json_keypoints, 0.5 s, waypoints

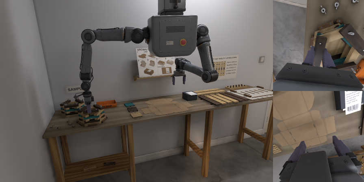R 263 -184 230, 0 0 -100, 0 -100 0, 94. L 57 655 118, 0 0 -100, 99 11 0, 29. Base. Camera -1219 447 620, 95 -14 -28, -15 -99 -5
{"right": {"points": [262.9, -183.7, 349.5, 262.9, -126.7, 229.5, 262.9, -240.7, 229.5]}, "left": {"points": [57.4, 654.6, 238.2, 81.3, 657.7, 118.1, 32.6, 652.1, 118.3]}, "base": [0.0, 0.0, 0.000]}

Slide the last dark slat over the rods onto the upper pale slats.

{"right": {"points": [262.9, -183.7, 349.6, 263.0, -126.7, 229.6, 262.9, -240.7, 229.6]}, "left": {"points": [57.6, 654.1, 226.2, 87.9, 658.2, 106.1, 26.3, 651.2, 106.3]}, "base": [0.0, -0.1, 0.000]}
